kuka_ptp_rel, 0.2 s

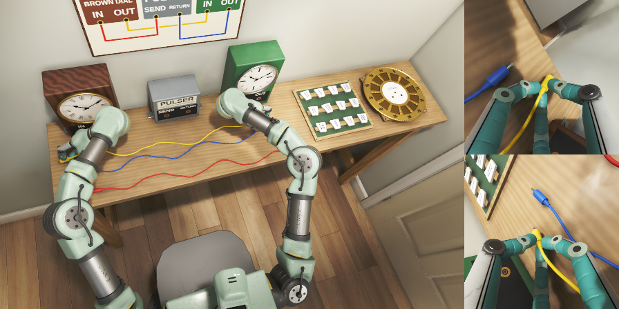R joints 127 20 -127 69 -133 130 69, 597 -330 30, 9 -65 -75, -10 75 -66, 5, tips 0 -17 146, 7 4 146, -6 3 146. L joints 125 18 -126 65 -139 137 66, 599 326 30, 4 67 -74, 3 74 68, 9, tips 0 18 147, 8 -5 147, -8 -5 146. Torso joints 57. Base. Camera 87 99 995, 37 -26 -89, -30 -94 14

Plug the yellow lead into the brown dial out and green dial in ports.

R: PTP_REL {A1 2.21, A2 1.68, A3 1.23, A4 6.19, A5 -0.93, A6 -2.56, A7 -0.58}
R: GRIP(0.0)
R: SET_thumb({thumb_x 0.0, thumb_y 1.4, thumb_z 0.0})
R: SET_middle({middle_x 0.4, middle_y 0.3, middle_z 0.0})
L: PTP_REL {A1 2.23, A2 1.33, A3 1.50, A4 6.52, A5 -0.72, A6 -2.25, A7 -0.18}
L: GRIP(0.0)
L: SET_thumb({thumb_x 0.0, thumb_y -5.2, thumb_z -2.2})
L: SET_index({index_x -7.2, index_y 3.5, index_z -4.1})
L: SET_middle({middle_x 6.4, middle_y 4.2, middle_z -4.3})
